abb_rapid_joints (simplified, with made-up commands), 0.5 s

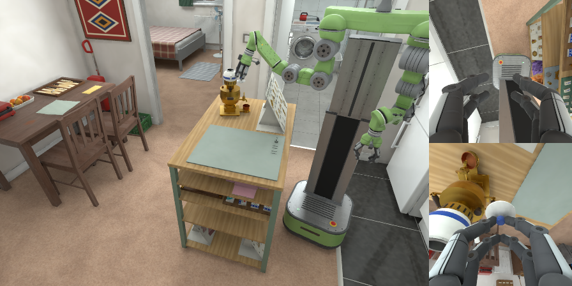R joints 93 -3 81 52 134 150 -3, 122 -694 1189, 23 -28 -93, 80 60 1, 10, tips 18 -12 146, 18 14 146, -18 5 146, -18 -6 146. L joints -21 -27 -6 143 125 142 -125, 238 132 937, 0 0 -100, 0 -100 0, 40, tips 18 28 146, 18 -28 146, -18 -28 146, -18 28 146. Torso joints 840. Base. Camera 1540 21 1794, -68 -44 -58, -53 85 -2
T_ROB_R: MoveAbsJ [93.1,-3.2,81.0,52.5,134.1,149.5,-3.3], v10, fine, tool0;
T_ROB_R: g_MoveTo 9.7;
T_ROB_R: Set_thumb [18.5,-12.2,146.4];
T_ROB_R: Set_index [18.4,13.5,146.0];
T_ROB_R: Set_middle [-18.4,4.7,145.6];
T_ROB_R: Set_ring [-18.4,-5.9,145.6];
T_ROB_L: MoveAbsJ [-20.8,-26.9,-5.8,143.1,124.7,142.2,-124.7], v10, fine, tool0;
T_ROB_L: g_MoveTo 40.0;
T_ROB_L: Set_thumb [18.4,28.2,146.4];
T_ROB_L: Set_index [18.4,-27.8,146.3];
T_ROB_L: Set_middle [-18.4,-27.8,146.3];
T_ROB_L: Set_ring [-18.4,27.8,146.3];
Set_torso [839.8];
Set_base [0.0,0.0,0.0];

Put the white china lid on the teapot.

T_ROB_R: MoveAbsJ [94.4,16.8,70.6,45.9,128.3,147.6,15.1], v200, fine, tool0;
T_ROB_R: g_MoveTo 0.0;
T_ROB_R: Set_thumb [18.4,1.6,140.4];
T_ROB_R: Set_index [18.4,-5.4,137.8];
T_ROB_R: Set_middle [-18.4,-12.3,136.7];
T_ROB_R: Set_ring [-18.4,10.6,137.4];
T_ROB_L: g_MoveTo 39.9;
T_ROB_L: Set_thumb [18.4,28.0,146.3];
T_ROB_L: Set_index [18.4,-27.5,146.3];
T_ROB_L: Set_middle [-18.4,-27.5,146.3];
T_ROB_L: Set_ring [-18.4,27.5,146.3];
